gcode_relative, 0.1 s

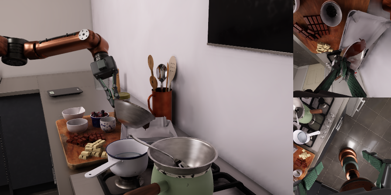R 510 25 1312, 0 0 -100, 0 -100 0, 138. L 519 599 1082, 50 -42 -76, 85 43 31, 5. Camera 1047 -319 1388, -38 89 -27, 92 39 -2

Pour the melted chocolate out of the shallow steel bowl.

T2 G91 G1 X1.7 Y0.5 Z0.3 A-1.2 B0.4 C1.0 S0.0
